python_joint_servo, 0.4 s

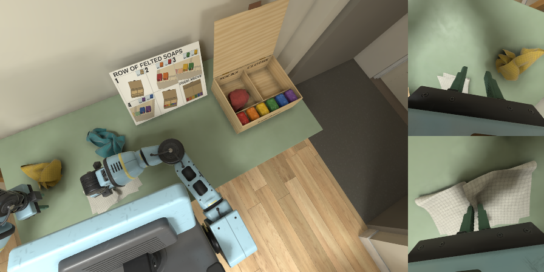R joints 123 -3 -96 85 93 -84 87, 442 101 841, -1 0 -100, 2 -100 0, 10. L joints 122 59 -75 107 -85 105 -40, 492 321 956, 0 0 -100, 100 2 0, 40. Torso joints 342. Base. Camera 229 -151 1868, 22 -23 -95, -48 -87 10
right.servo_j([2.152, -0.059, -1.681, 1.489, 1.619, -1.466, 1.521])
right.gripper.move(0.010)
left.servo_j([2.133, 1.028, -1.311, 1.862, -1.490, 1.827, -0.704])
left.gripper.move(0.040)
torso.move(0.342)
base.move(0.000, 0.000, 0.000)

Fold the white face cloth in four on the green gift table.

right.servo_j([2.151, -0.058, -1.682, 1.490, 1.616, -1.464, 1.521])
right.gripper.move(0.046)
